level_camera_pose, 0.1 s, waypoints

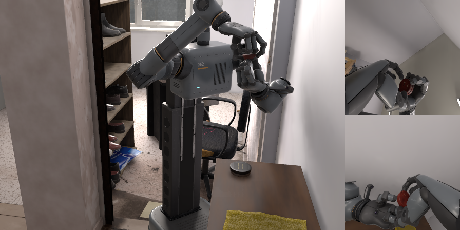R 247 254 1115, 28 95 -14, 72 -30 -63, 21, tips 18 20 108, 26 72 110, 6 44 71, -13 40 64. L 241 249 1120, -29 -95 7, 57 -12 81, 19, tips 16 -22 109, 26 -69 110, 6 -45 64, -14 -43 57. Camera 1631, 0 37 93, 100 -1 0
R562564529528595486572470437021t500500500i500500500m500500500r500500500 L560562530471405507557488581019t500500500i500500500m500500500r500500500

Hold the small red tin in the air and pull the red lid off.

R562563529528595487572470437005t500503499i500496498r500501499 L560563530471405507557488581004t505476489i499521487r500500501
